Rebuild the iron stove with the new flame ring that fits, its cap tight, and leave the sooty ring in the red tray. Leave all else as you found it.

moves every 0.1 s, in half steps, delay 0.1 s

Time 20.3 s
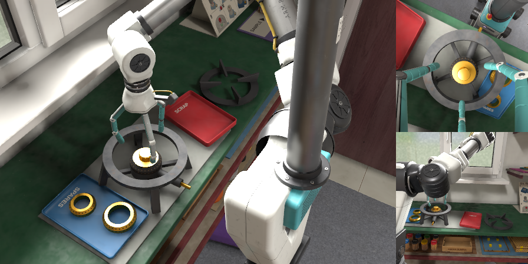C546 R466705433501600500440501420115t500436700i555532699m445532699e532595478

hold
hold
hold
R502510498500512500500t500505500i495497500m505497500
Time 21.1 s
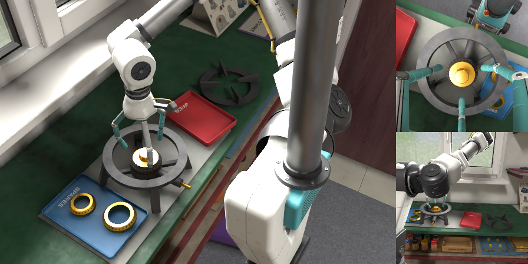C546 R466709432500600500433500426095t500446700i546527699m454527699e530597479

R501528496500506500500t500512500i490494500m510494500e495520509
R500518498t500512500i490494500m510494500
Rt500512500i490494500m510494500
Rt500512500i490494500m510494500
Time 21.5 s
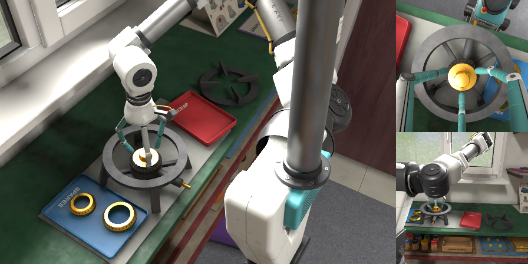C546 R466713433500600500429500429068t500460700i535520699m465520699e528601480

Rt500512500i490494500m510494500
Rt500506500i490494500m510494500
Rt500507498i491495498m509495498
Rt500503500i500501500m501500500
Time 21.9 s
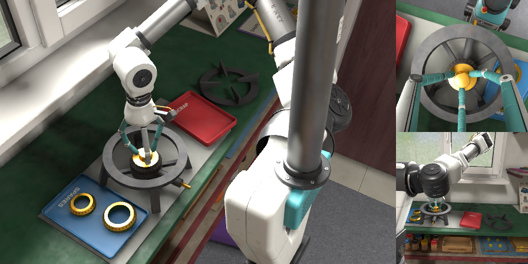C546 R466714433500600500429500429036t500476700i521512699m479512699e528601480

Rt500507498i491495497m509495497
Rt500517495i477487492m522487492
Rt500526490i465480485m534480485
R502500498t500526490i465480484m534480484
R502500502
R503500504
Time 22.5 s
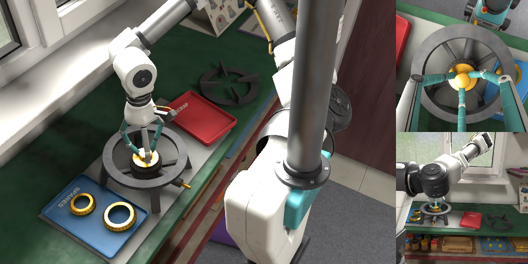C546 R466714433500600500429500429030t500480698i519511699m481511699e528601480

R505500509m534480484
R505502511t500523492i466479485
R506502513
R509502511
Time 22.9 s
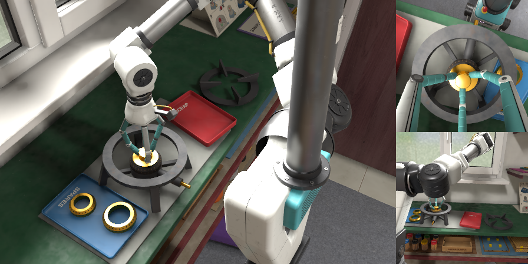C546 R466714434500600500429500429030t500481698i519513699m482512699e529601481

R508504513
R506506513
R506506513
R506508513
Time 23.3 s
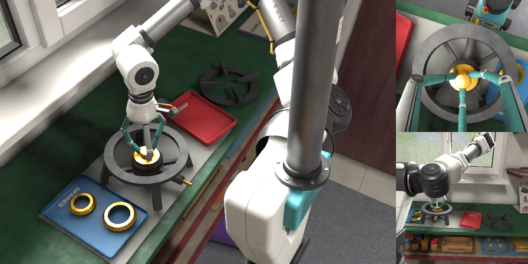C546 R467715435500600499429500429030t500481698i519512699m482512699e531602482

R507508511
hold
R503508504
hold
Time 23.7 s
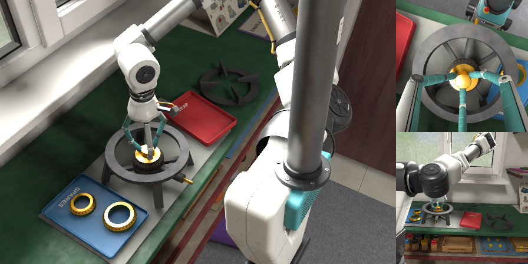C546 R467715437500600499429499429030t500481698i520512699m482513699e532602482

Ri465480485
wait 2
R505508505
R507508507
R507508509
R509508511t500521493i465479484
R509508511
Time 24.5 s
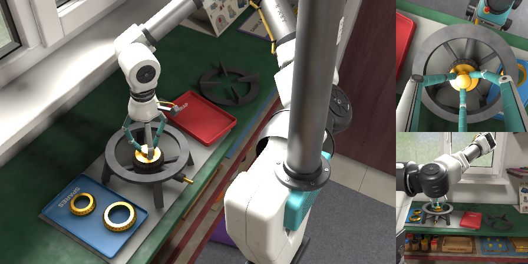C546 R467715437500600499430499429030t500482697i520513699m482513699e533602483

R505498505t500524492i466479485m533480485
hold
hold
R502498500502494500500t500520493i468479486m530479486
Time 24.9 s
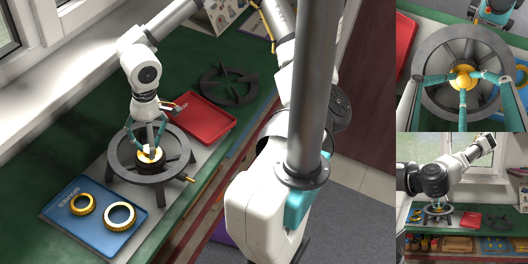C546 R468716439500600500429500429030t500483697i520514700m482513699e533602483

R500498498500486500500t500516495i473482489m525482489
R499500496500480500500t500513496i477484491m522484491
R499500496500476500500t500511497i480485492m520486492e503510506
R499500496500474500500t500510497i481486493m518488493
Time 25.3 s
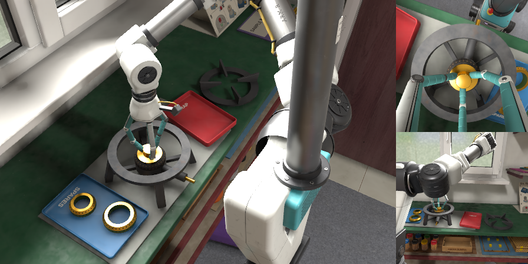C546 R468716438500600500433500426030t500482697i519514700m482513699e533603483

R499500496500472500500i483486493m518489493
R501500496500470500500i483487494m517490494
R501500496500468500500m518490494
R500500498500460500500t500513496i482487493m519489493
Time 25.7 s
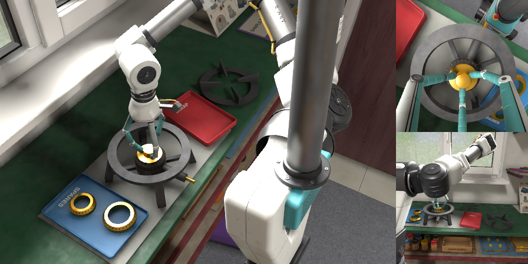C546 R468716438501600500444500417031t500481698i520513700m481512699e533604483

R500498498500446500500e507516509
R502498498500418500500
R502498496500388500500e512526516
R502498496500368500500
